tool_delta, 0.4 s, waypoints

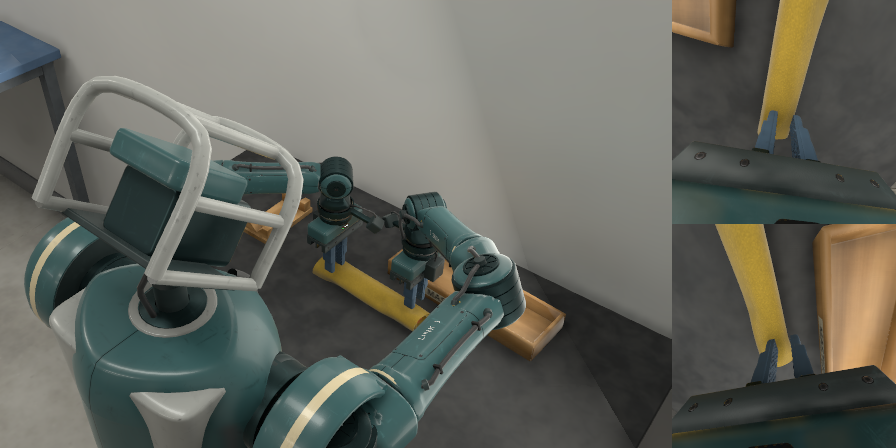R 155 1001 990, -1 100 0, 65 1 76, 20. L 4 1002 1088, -1 100 1, -66 0 -75, 19. Base. Camera 1050, 0 64 77, 100 -1 0

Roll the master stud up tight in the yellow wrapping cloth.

R500477503500500500501 L500501507499500500501 B500500500
